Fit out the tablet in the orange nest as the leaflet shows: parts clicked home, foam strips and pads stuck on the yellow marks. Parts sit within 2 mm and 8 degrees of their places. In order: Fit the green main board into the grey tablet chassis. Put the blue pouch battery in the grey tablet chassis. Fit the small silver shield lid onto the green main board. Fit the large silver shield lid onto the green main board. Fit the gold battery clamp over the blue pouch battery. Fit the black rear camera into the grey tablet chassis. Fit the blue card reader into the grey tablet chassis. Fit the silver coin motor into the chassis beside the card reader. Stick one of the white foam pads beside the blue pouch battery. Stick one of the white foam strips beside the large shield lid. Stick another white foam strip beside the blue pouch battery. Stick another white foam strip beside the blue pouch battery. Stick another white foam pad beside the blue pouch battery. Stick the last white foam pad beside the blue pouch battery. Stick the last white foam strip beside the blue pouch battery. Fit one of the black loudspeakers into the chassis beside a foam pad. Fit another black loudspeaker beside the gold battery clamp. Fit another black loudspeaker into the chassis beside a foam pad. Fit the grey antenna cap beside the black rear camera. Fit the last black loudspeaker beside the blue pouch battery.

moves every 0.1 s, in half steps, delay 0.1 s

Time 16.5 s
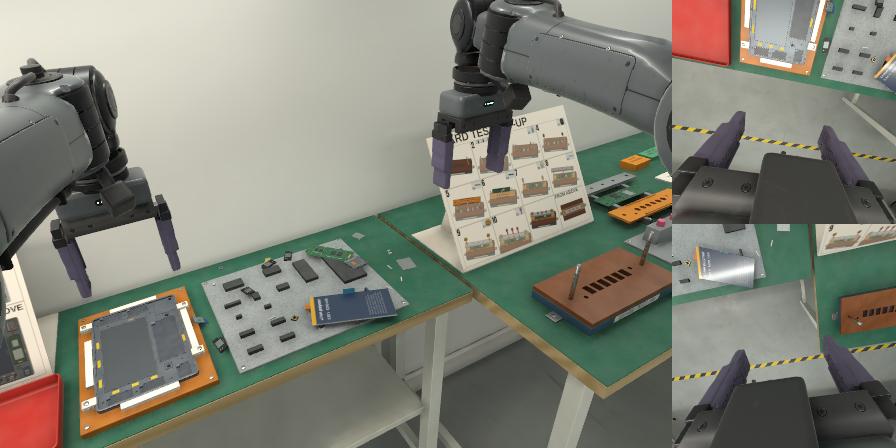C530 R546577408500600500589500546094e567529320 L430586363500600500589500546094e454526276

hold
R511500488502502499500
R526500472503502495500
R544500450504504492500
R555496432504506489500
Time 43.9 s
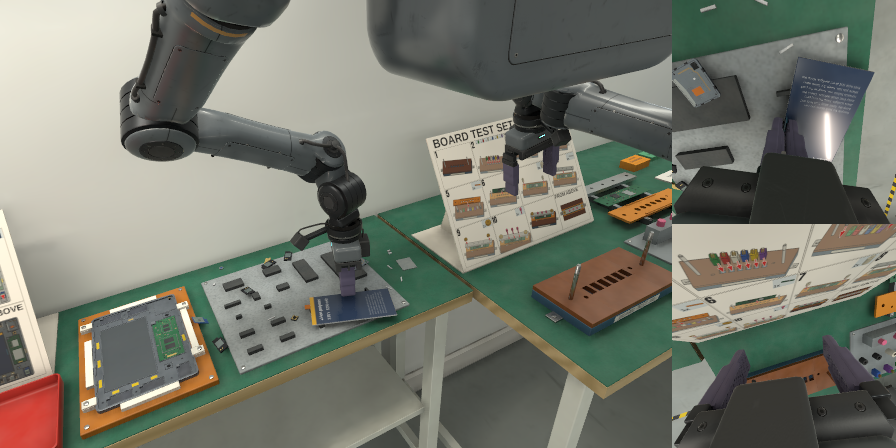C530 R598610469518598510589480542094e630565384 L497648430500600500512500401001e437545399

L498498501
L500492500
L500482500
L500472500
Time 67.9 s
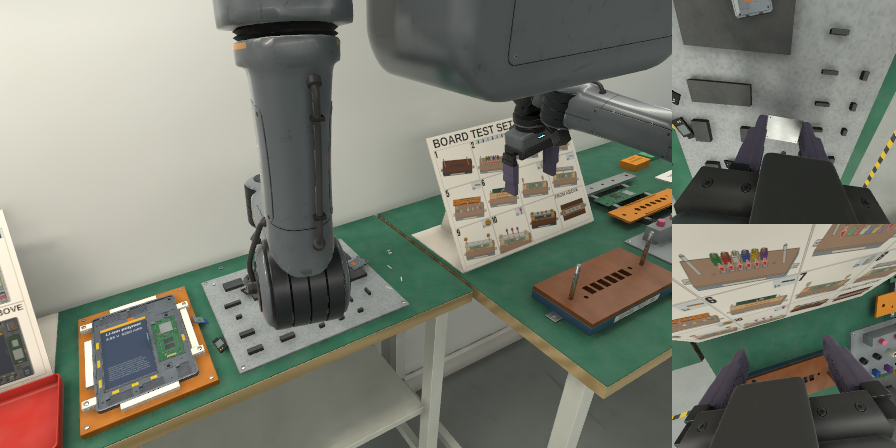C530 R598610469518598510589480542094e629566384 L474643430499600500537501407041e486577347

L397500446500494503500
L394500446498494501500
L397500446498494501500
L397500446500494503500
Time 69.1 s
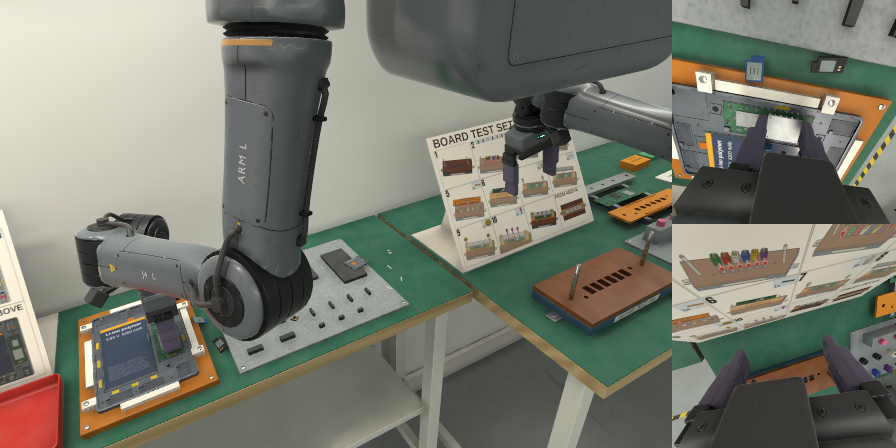C530 R598610469518598510589480542094e630566384 L415646400497600500546501411041e474576345

hold
L499504498
L497508500502500499500
hold
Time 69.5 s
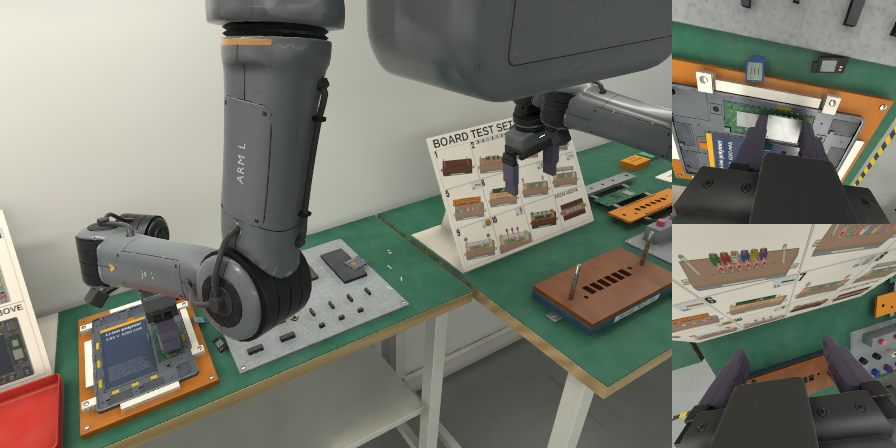C530 R598610469518598510589480542094e630566384 L415647400497600500546501411041e473576344

L498504501501500502510
L500504500501500502505
L502502499
hold
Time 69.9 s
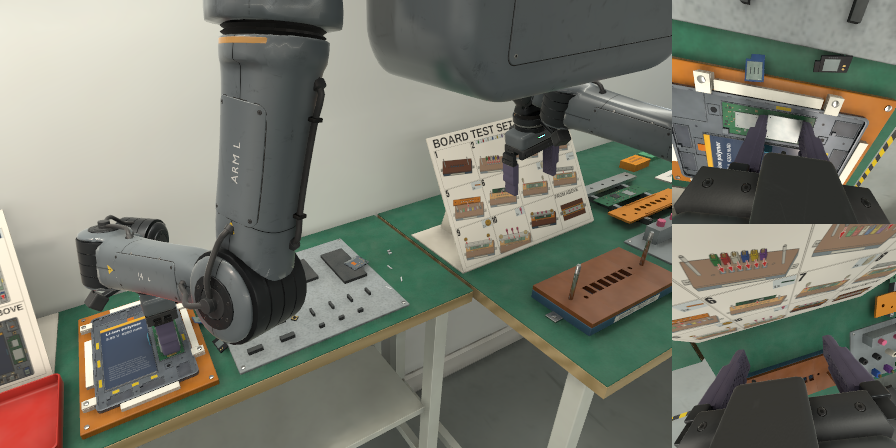C530 R598610469518598510589480542094e630566384 L415648400497600501546502411041e472575342

hold
hold
hold
L500494500
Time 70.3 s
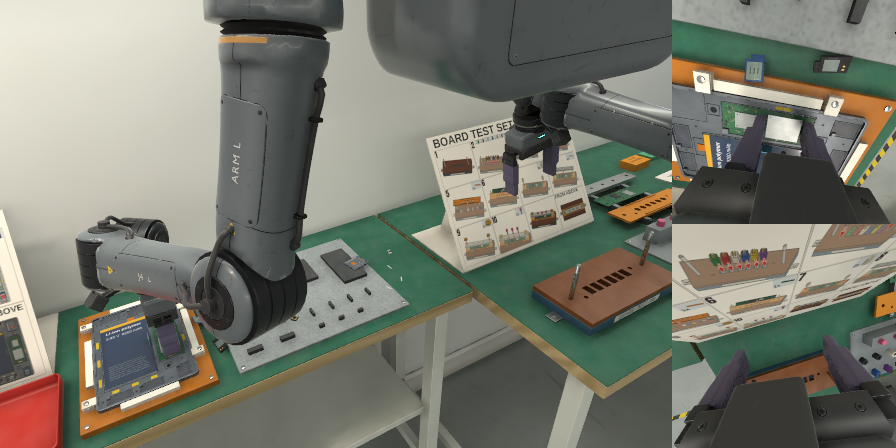C530 R598610469518598510589480542094e630566384 L415648400497600501546502411046e473575342

L500490500500500500460
L500494500500500500460
L500498500500500500468
hold
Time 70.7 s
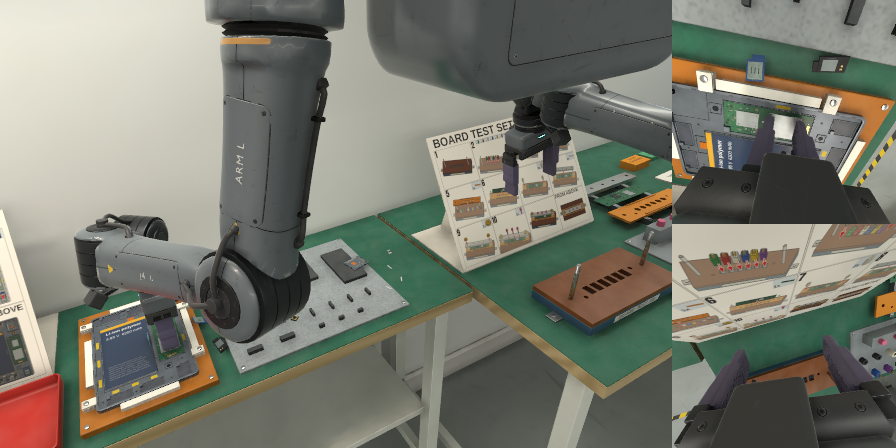C530 R598610469518598510589480542094e630566384 L415647400497600501546502411018e473576343

hold
hold
L498500501499498498500
L498502501497498497500
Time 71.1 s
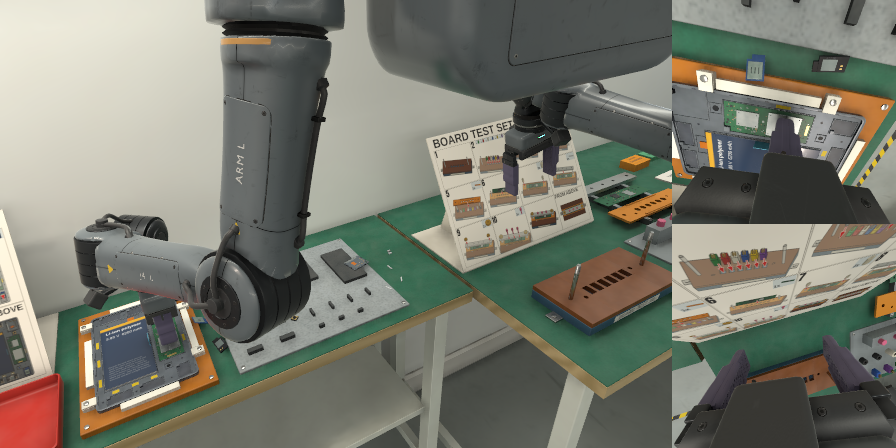C530 R598610469518598510589480542094e630566384 L415647400497600501546502411000e473576344

L500504500498500494500
L502506499
L500510500
L500514500
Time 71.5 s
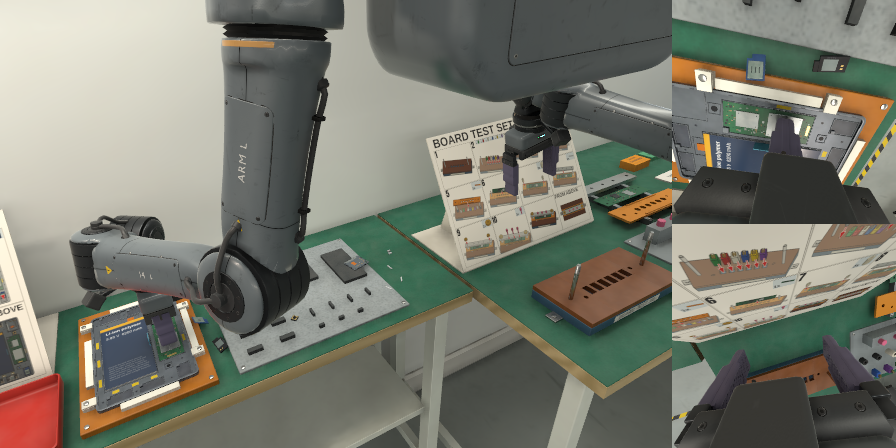C530 R598610469518598510589480542094e630566384 L415647400500600500546500411000e473576347

L502518499
hold
L500516497
hold
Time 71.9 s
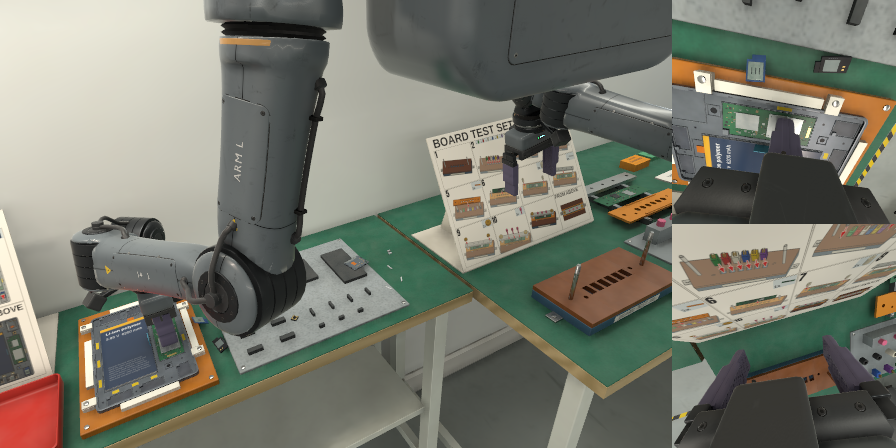C530 R598610469518598510589480542094e630566384 L415648400500600500546500411000e472576346

hold
L502502499500500500500
L503488500500498500540
L509478514500484500540
L516478531500464500540
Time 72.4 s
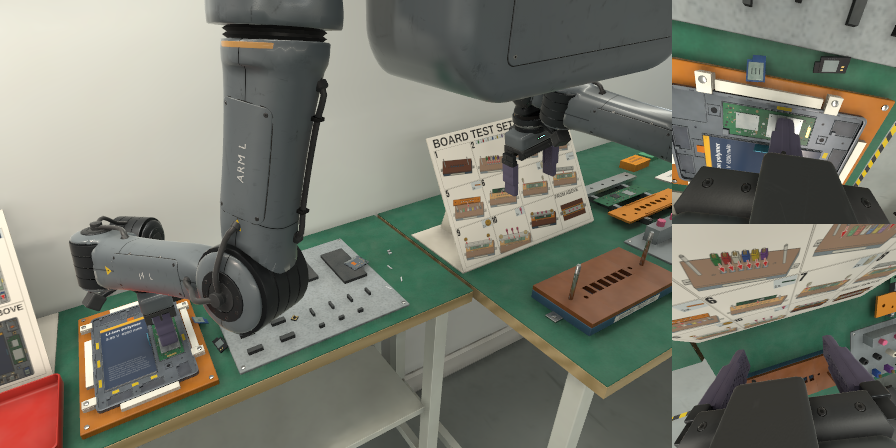C530 R598610469518598510589480542094e630566384 L415647400500600500547500412000e473576348

L528486552500446500540
L537492566500434500540
L539494571500428500540
L539496574500426500500
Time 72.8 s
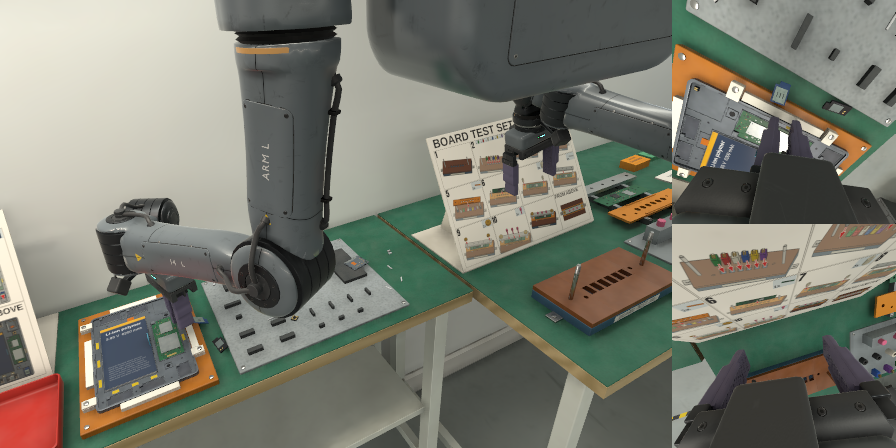C530 R598610469518598510589479542094e630566384 L421644410501600500576500435022e481577356

L539500571501428502500
L539500571501428502500
L539500571500428500500
L539500574503428500500
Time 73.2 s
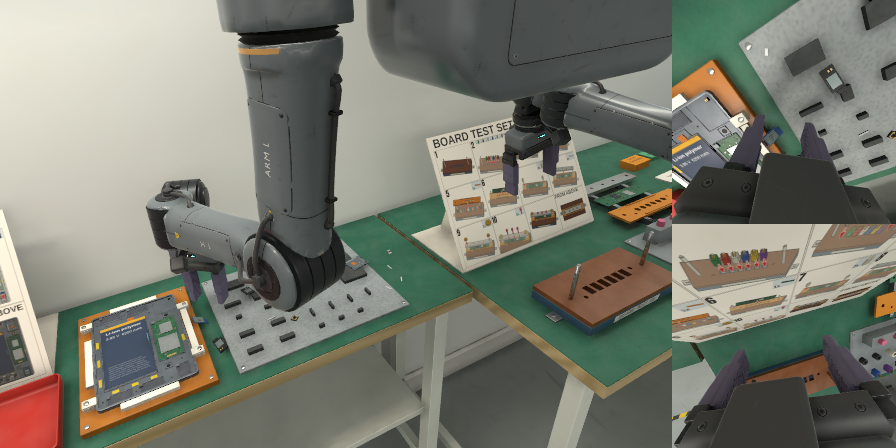C530 R598610469518598510589479542094e630566384 L430643426500600501599500486047e483578358

L539500571503428500500
L540500569500428500500
L539500571500428500500
L538500573501428502500
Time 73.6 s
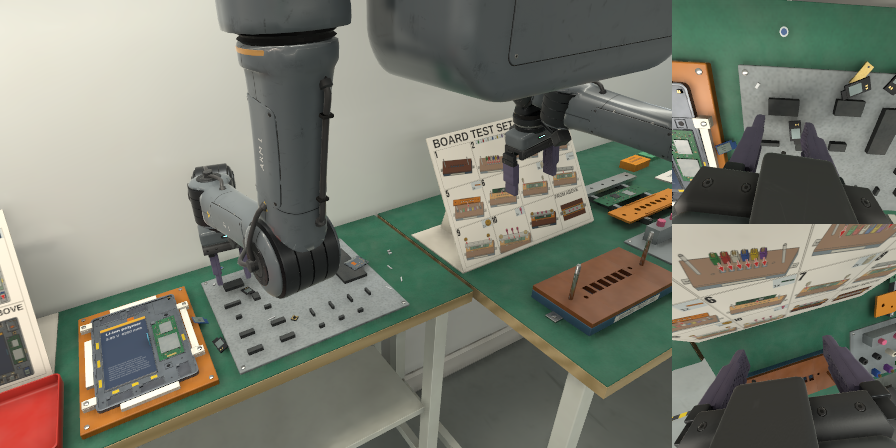C530 R598610469518598510589479542094e630566384 L438643442500600501591500541047e482577364

L539500571501438502500
L537500568501452502500
L529498556503472500500
L521498537
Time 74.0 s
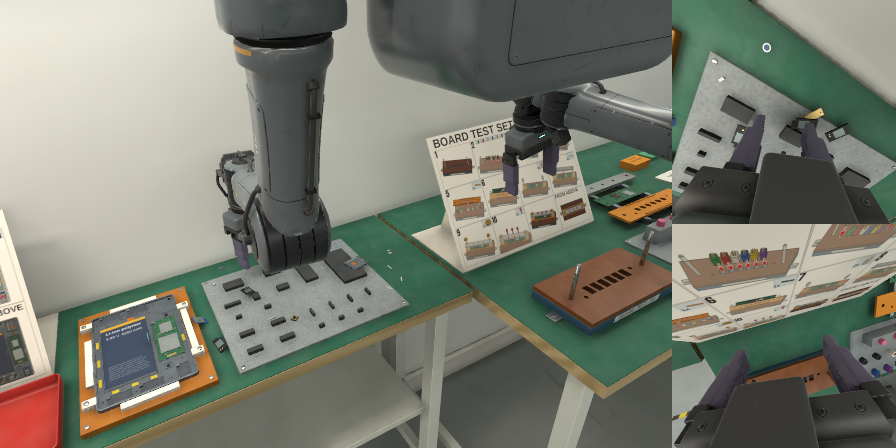C530 R598610469518598510589479542094e630566384 L447643458498600501563501578047e480575374

L511500517500500500500
hold
hold
hold
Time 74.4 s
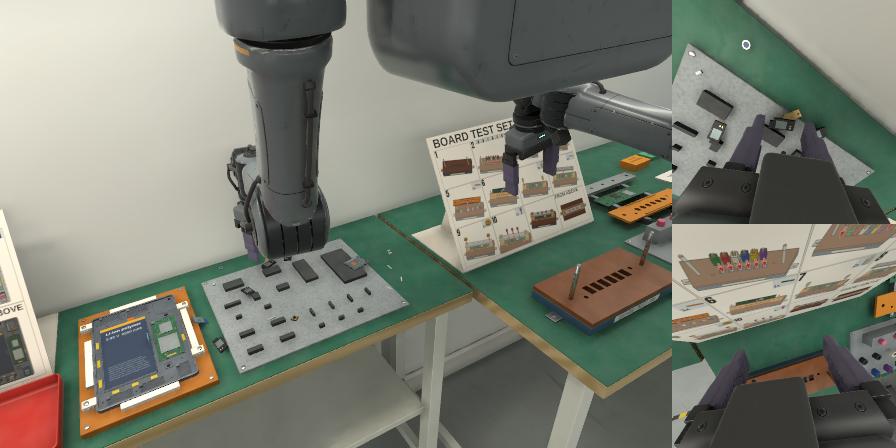C530 R598610469518598510589480542094e630566384 L450643463498600501560500580047e480575378

L498516501510504512500
L498530501519506526500
L500532497513504518500
L500524497505502506500
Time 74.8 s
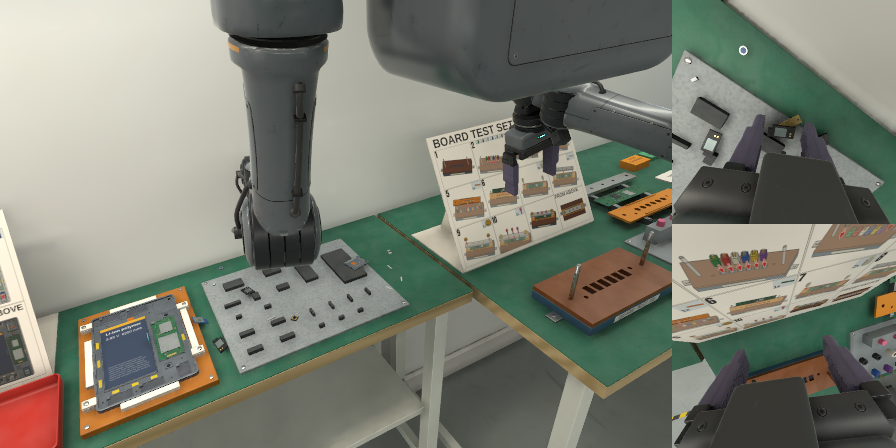C530 R598610469518598510589480542094e630566384 L450647463487599509562501579047e477575372

L500516503
L500514500
hold
L500504500
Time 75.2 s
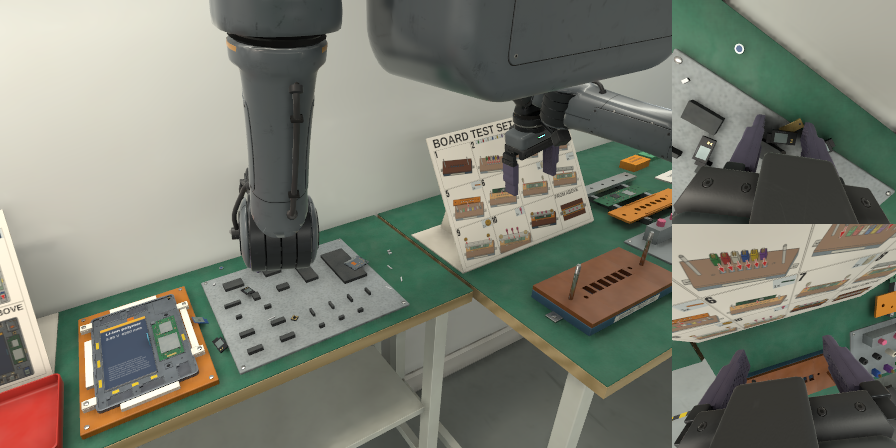C530 R598610469518598510589480542094e630566384 L449650463486598511562500578047e477576372

hold
hold
L500502500
L500500500500500500485
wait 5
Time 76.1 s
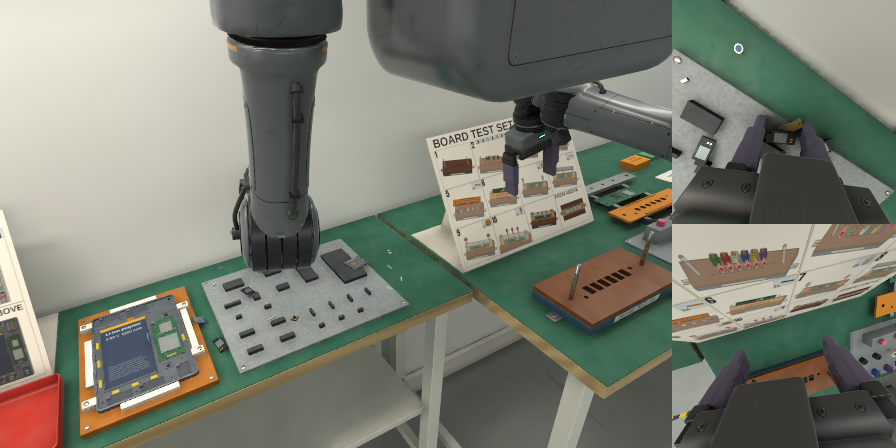C530 R598610469518598510589480542094e630566384 L450650463486599511562500578038e477576372

L499498498
L500490497
L502482493500500500495
L504472486
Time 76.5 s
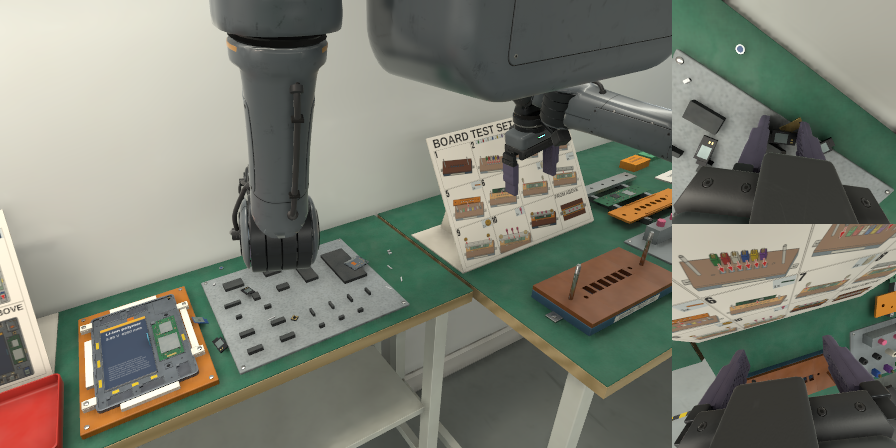C530 R598610469518598510589480542094e630566384 L449649463486598511562500578036e477576370

L506468479
L504478486
L500494494
hold
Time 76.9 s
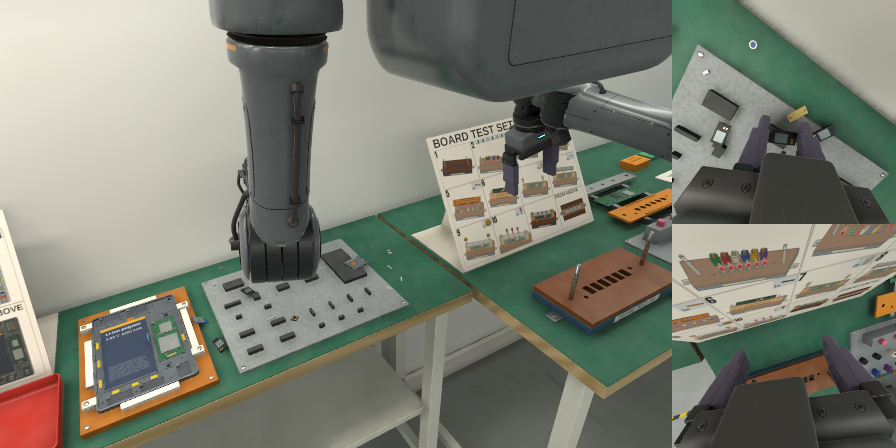C530 R598610469518598510589480542094e630566384 L450644460486598511562500578036e477576366

hold
L513500481
L528500458
L543502433
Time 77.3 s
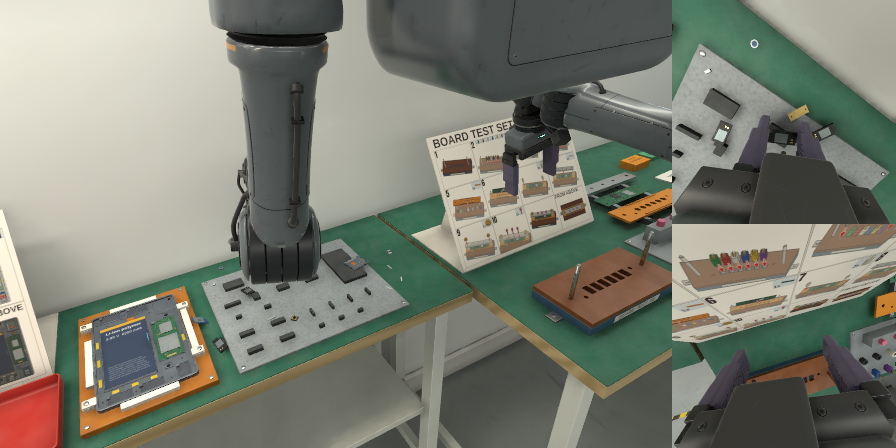C530 R598610470518598510589480542094e630566384 L451644459486598511562500578036e478577365

L551502418
L554508412
L552514419
L538524442
